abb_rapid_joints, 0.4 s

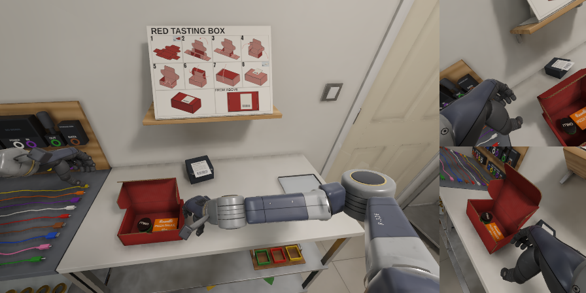R joints 27 78 -104 107 37 -52 71, 454 41 929, 3 18 -98, 87 49 11, 58, tips 15 10 125, 21 83 126, 4 83 125, -13 84 122, -27 86 109. L joints 60 62 -41 90 63 -86 4, 549 351 1092, 13 -21 -97, -98 9 -15, 38, tips 15 -20 124, 21 -73 125, 4 -74 125, -13 -73 122, -27 -76 109. Torso joints 599. Base. Head -7 36. Camera 121 -7 1477, 81 -10 -58, -12 -99 0
T_ROB_R: MoveAbsJ [27.4,78.0,-103.7,106.6,37.1,-51.7,70.8], vmax, fine, tool0;
T_ROB_R: g_MoveTo 58.1;
T_ROB_R: Set_thumb [15.5,10.3,124.5];
T_ROB_R: Set_index [20.6,83.3,125.6];
T_ROB_R: Set_middle [3.7,83.4,125.4];
T_ROB_R: Set_ring [-12.7,83.9,122.1];
T_ROB_R: Set_little [-27.1,86.0,109.5];
T_ROB_L: MoveAbsJ [60.4,61.9,-41.3,90.5,63.1,-86.1,3.7], vmax, fine, tool0;
T_ROB_L: g_MoveTo 38.0;
T_ROB_L: Set_thumb [15.4,-20.4,124.2];
T_ROB_L: Set_index [20.9,-73.2,125.2];
T_ROB_L: Set_middle [4.1,-73.6,125.0];
T_ROB_L: Set_ring [-12.7,-73.5,121.9];
T_ROB_L: Set_little [-27.2,-75.7,109.4];
Set_torso [599.0];
Set_base [0.0,0.0,0.0];
Set_head [-6.9,35.6];

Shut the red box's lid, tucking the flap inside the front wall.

T_ROB_R: MoveAbsJ [28.4,94.0,-118.8,97.8,69.5,-13.7,36.2], vmax, fine, tool0;
T_ROB_R: g_MoveTo 95.1;
T_ROB_R: Set_thumb [15.4,-7.7,124.7];
T_ROB_R: Set_index [20.6,102.3,125.6];
T_ROB_R: Set_middle [3.7,102.4,125.4];
T_ROB_R: Set_ring [-12.8,103.3,121.3];
T_ROB_R: Set_little [-28.2,101.5,103.6];
T_ROB_L: MoveAbsJ [54.8,64.3,-45.7,95.4,57.5,-86.8,15.6], vmax, fine, tool0;
T_ROB_L: g_MoveTo 38.5;
T_ROB_L: Set_thumb [15.5,-20.1,124.2];
T_ROB_L: Set_index [20.9,-73.8,125.4];
T_ROB_L: Set_middle [4.1,-74.2,125.5];
T_ROB_L: Set_ring [-12.7,-73.4,122.0];
T_ROB_L: Set_little [-28.0,-75.4,109.4];
Set_base [-0.1,0.2,0.0];
